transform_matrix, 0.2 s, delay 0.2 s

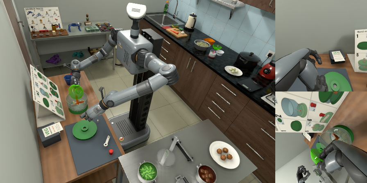R 504 -32 1015, 8 95 30, 31 26 -91, 0, tips 16 40 124, 24 55 125, 6 53 125, -13 42 57. L 516 302 1026, 18 -45 -88, -93 -36 0, 21, tips 17 -20 107, 26 -72 109, 6 -44 75, -13 -40 66. Base. Camera 697 1022 1892, -45 -60 -66, -86 50 12
right matrix: 0.947 0.312 0.078 0.504 -0.166 0.265 0.950 -0.032 0.276 -0.913 0.302 1.015; gripper: 0.000; thumb: 0.016 0.040 0.124; index: 0.024 0.055 0.125; middle: 0.006 0.053 0.125; ring: -0.013 0.042 0.057
left matrix: 0.316 -0.932 0.176 0.516 -0.818 -0.361 -0.448 0.302 0.481 -0.002 -0.876 1.026; gripper: 0.021; thumb: 0.017 -0.020 0.107; index: 0.026 -0.072 0.109; middle: 0.006 -0.044 0.075; ring: -0.013 -0.040 0.066
base: 0.000 0.000 0.000

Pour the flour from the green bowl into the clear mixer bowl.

right matrix: 0.940 0.247 0.233 0.508 -0.320 0.412 0.853 -0.046 0.115 -0.877 0.466 0.998; thumb: 0.022 0.075 0.105; index: 0.023 0.037 0.117; middle: 0.006 0.035 0.114; ring: -0.013 0.041 0.057
left matrix: 0.316 -0.932 0.175 0.516 -0.818 -0.361 -0.448 0.302 0.482 -0.002 -0.876 1.026; thumb: 0.017 -0.021 0.108; index: 0.026 -0.072 0.108; ring: -0.013 -0.041 0.066
